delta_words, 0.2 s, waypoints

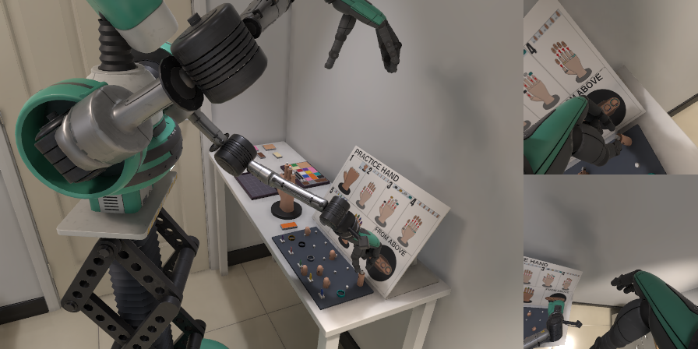R 196 161 777, 0 100 0, 100 0 -5, 96, tips 15 -12 123, 21 106 124, 4 106 125, -13 107 122, -28 104 102. L 288 718 816, 0 100 0, -93 0 -37, 8, tips 15 -30 124, 15 -63 125, 6 -43 74, -10 -40 66, -21 -39 60. Base. Camera 792, 1 47 88, 100 -1 0

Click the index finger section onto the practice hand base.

R right 0 L right 1 down 5 away 3 tipaway 0 open 1t501500500i499501500m500500500r500500499l500500500 B500500500
